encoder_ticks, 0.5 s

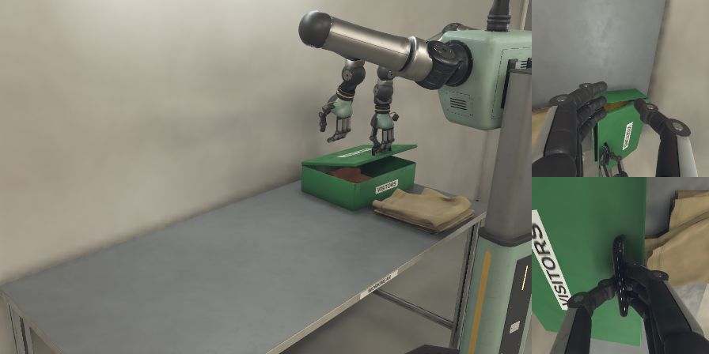R joints 99 9 -123 85 -61 14 -24, 537 -51 213, -5 -1 -100, -98 -17 5, 0, tips 0 -6 143, 23 0 144, 0 7 147, -23 -1 144. L joints 126 61 -128 140 -71 -17 -5, 447 296 344, 38 6 -92, 91 18 38, 39, tips 0 29 145, 23 -27 147, 0 -28 147, -23 -27 147. Torso joints 905. Base. Camera -945 1437 814, 80 -50 -34, -53 -85 2
3175,2154,651,3016,1359,2209,1778,0,0,-6,143,23,0,144,0,7,147,-23,-1,144,3478,2747,589,3645,1238,1857,1988,39,0,29,145,23,-27,147,0,-28,147,-23,-27,147,905,0,0,2048

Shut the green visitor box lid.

3153,2164,644,3041,1379,2160,1792,0,0,1,139,23,0,144,0,-1,143,-23,-1,144,3478,2746,589,3645,1237,1856,1990,40,0,29,145,23,-28,147,0,-28,147,-23,-27,147,905,0,0,2048
